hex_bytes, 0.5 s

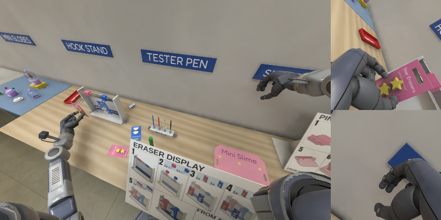R 406 276 374, 5 94 33, 15 -33 93, 27, tips 16 26 124, 23 67 126, 7 67 125, -10 40 66, -21 39 59. L -505 478 438, 40 -7 91, 91 -9 -40, 22, tips 15 -22 124, 15 -72 125, 7 -45 63, -10 -42 56, -22 -42 51. Base. Camera 597, 0 71 70, 100 0 0

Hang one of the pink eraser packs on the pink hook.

800800800800800800B9B8008008008008008008008008008008008008008008007E57EE82581D81D7D6EEF800800800800800800800800800800800800800800800800800800
